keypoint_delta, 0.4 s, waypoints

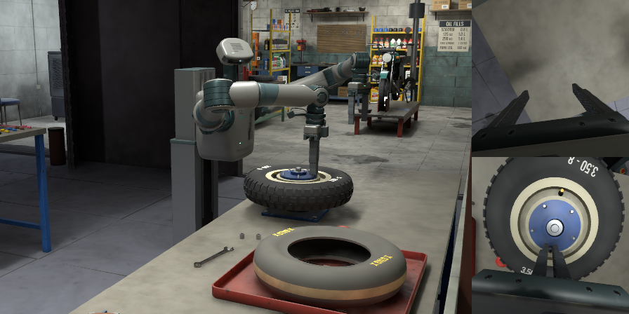R 270 440 1920, 0 100 1, 36 -1 93, 12. L 536 339 2481, -1 100 -1, -62 -1 -79, 114. Base. Camera 1354, 0 20 98, 100 0 0

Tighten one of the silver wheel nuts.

R500499501492500524508501470 L500500500 B500500500
